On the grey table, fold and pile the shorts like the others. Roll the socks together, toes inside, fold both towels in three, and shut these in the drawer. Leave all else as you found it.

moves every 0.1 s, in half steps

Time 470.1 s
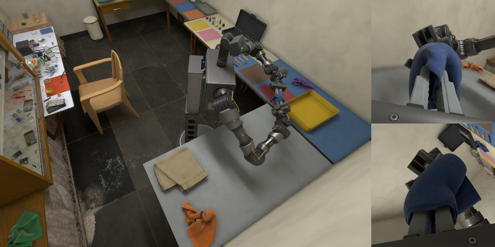C556 R670742466519498598440579513007e607760362 L670741470481500402402501519012e649726593

R498498496498500487500
R498498493498500484500
R497500492498502484500
R498498490498502484500
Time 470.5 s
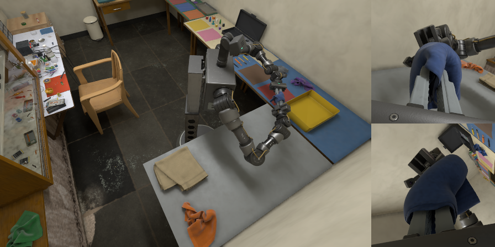C556 R669742465519498598447584512007e606760361 L670741470481500402402500519012e649726593

R498498490497500483500
R500498492497500483500
R500500492498502484500
R498500490498502484500
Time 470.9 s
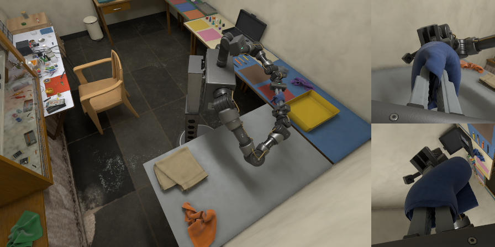C556 R669742464519498598457590510007e606759360 L670742470481500402402500519012e649726593

R500500489498500484500
R500500489497500486500
R498502490497502486500
R497500492497502486500
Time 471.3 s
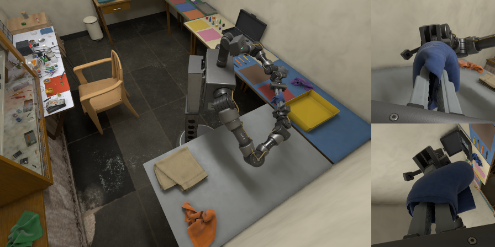C556 R669742463519498598465593509007e605759358 L670742470481500402402500519012e649726593

R498500493497500486500
R500500494498500490500
hold
hold
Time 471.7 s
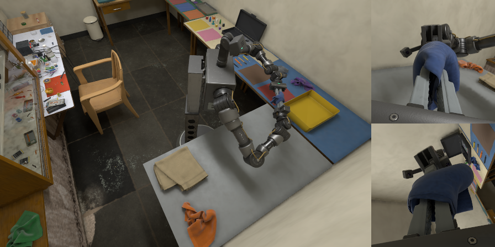C556 R669742461519498598473596508007e604758357 L670742470481500402402500519012e649726593

hold
hold
hold
hold
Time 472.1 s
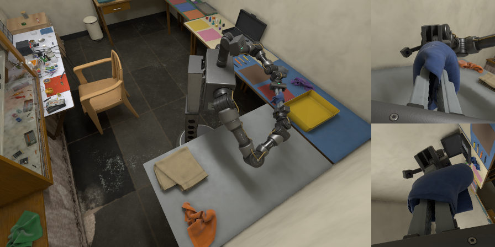C556 R669742461519498598473596508007e604758357 L670742470481500402402500519012e649726593

hold
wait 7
R498500496502500507500
R497500492503500514500
R498500490503500520500
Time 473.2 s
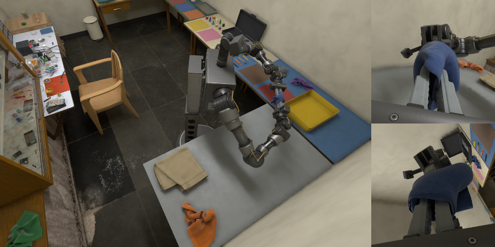C556 R669742461519497598468594509007e604758357 L670742470481500402402500519012e649726593

R498500490503500520500
R497500492503500520500
R497500492503498520500
R497500492503498520500
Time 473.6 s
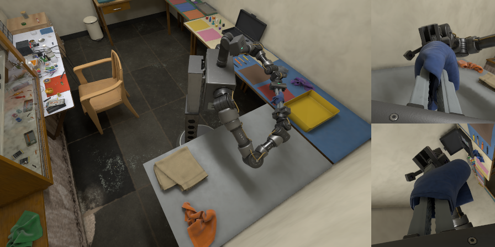C556 R668742459519498598455589511007e603758356 L670742470481500402402500519012e649726593

R498500490503500520500
R498500490503500520500
R498498490505500518500
R500500492505500518500
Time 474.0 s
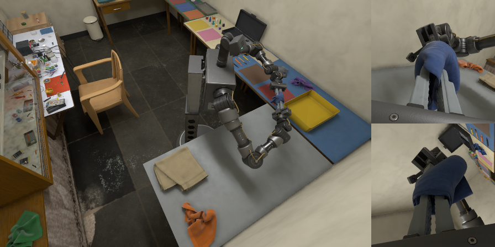C556 R668742457519498598444582513007e602758355 L670742470481500402402500519012e649726593

R498500493503500520500
R497500492503500520500
R497500492503500520500
R497500492503498520500
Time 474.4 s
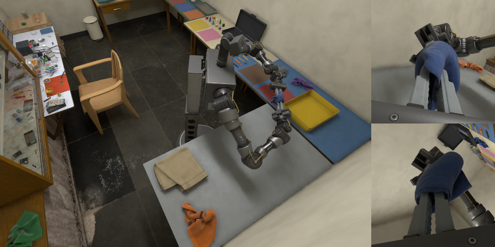C556 R668742455519498598433573515007e600758355 L670742470481500402402500519012e649726593

R497500492503498520500
R498500487505500518500
R497500483506500520500
R495498482503500520500
